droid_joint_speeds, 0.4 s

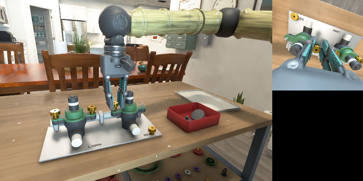R joints 99 7 84 97 98 85 -81, 633 223 918, 0 0 -100, 19 98 0, 23. Torso joints 567. Camera 221 424 1105, 79 -53 -31, -55 -83 4

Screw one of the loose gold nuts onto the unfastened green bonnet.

[0.06, -0.05, -0.06, -0.08, 0.07, -0.06, 1.89, 0.83, -0.001]
